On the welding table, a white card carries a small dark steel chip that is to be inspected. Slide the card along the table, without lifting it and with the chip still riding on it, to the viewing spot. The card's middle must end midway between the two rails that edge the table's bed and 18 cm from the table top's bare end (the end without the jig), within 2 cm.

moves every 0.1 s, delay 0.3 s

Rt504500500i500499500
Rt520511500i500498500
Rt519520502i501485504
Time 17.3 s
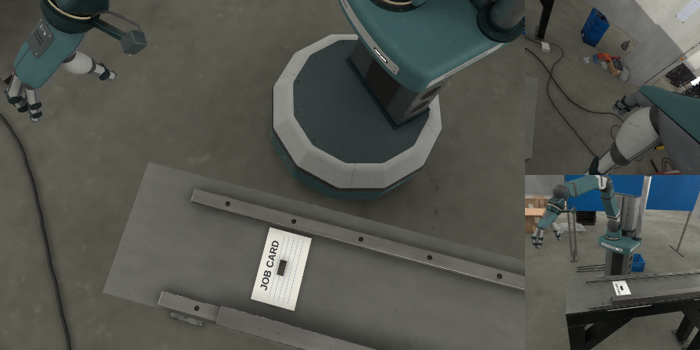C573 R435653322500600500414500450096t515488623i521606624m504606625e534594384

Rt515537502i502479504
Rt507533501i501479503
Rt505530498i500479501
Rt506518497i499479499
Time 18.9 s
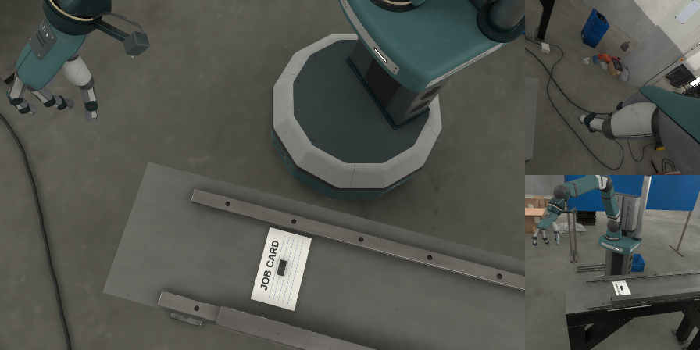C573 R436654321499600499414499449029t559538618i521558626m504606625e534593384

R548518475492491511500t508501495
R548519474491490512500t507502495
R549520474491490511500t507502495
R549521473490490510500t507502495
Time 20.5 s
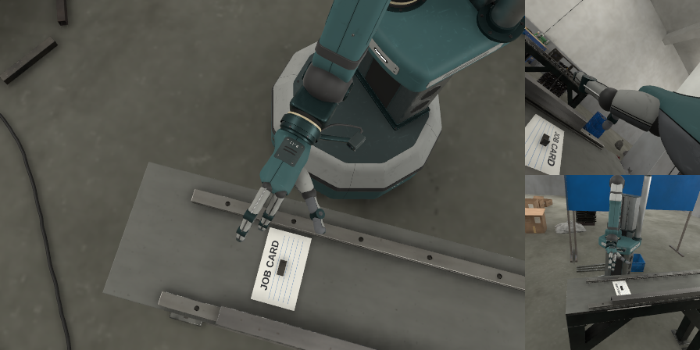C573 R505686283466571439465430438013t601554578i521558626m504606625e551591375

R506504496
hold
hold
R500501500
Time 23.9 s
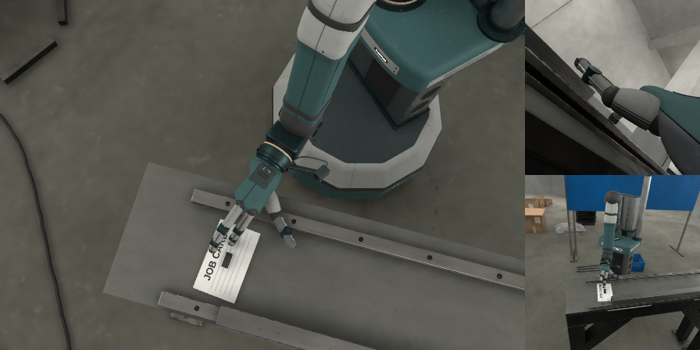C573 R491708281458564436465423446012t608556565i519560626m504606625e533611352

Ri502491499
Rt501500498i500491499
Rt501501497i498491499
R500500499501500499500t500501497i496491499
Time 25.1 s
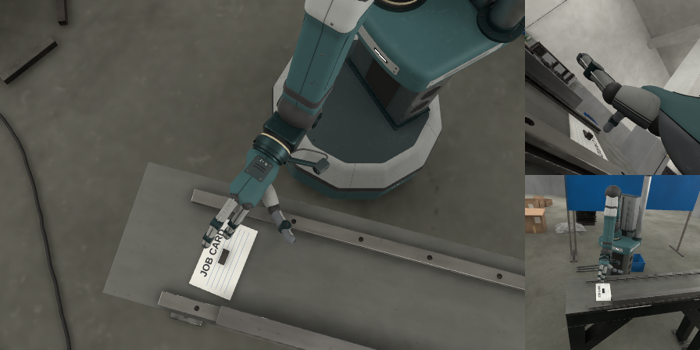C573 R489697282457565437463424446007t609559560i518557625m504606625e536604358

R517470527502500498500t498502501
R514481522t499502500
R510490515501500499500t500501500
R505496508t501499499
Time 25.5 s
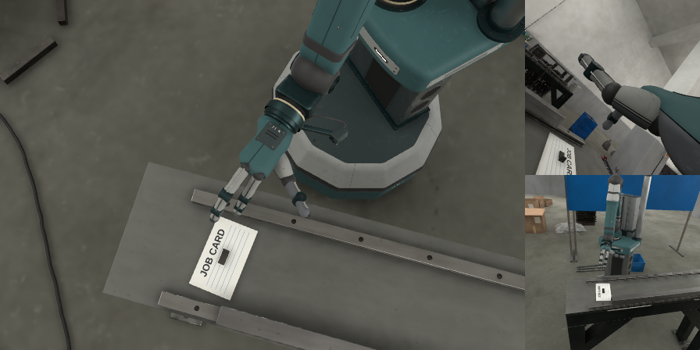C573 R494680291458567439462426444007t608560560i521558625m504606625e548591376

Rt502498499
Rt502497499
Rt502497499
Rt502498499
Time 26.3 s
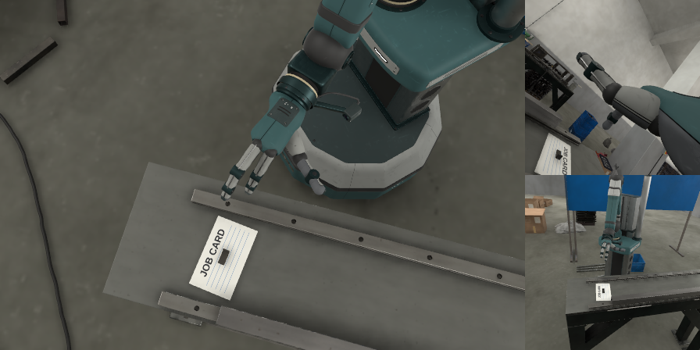C573 R498676296459569440461427443009t610558559i521558625m504606625e555587386

Rt500501500
hold
hold
Rt500499501
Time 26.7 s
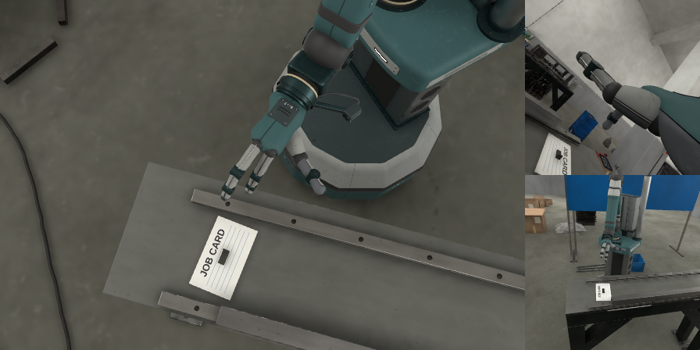C573 R498676296459569440461427443009t610558558i521558625m504606625e555587386

hold
hold
Rt499500501
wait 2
Rt500501500
hold
Rt500500499
Rt501500499
hold
Rt500500499
Rt500499501
hold
Rt499500501
hold
Rt499501500
Rt499501500
Rt500501500
hold
Rt501500499
Rt501499499
done
